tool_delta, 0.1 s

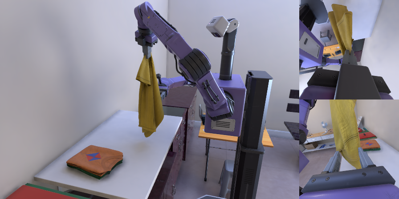R 35 375 1218, -29 14 -95, -96 0 29, 56. L -11 120 1091, 4 88 48, -81 -26 53, 3. Base. Camera 610, 0 30 95, 100 0 0

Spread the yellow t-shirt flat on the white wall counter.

R501499499 L502506501510493522501 B500500500
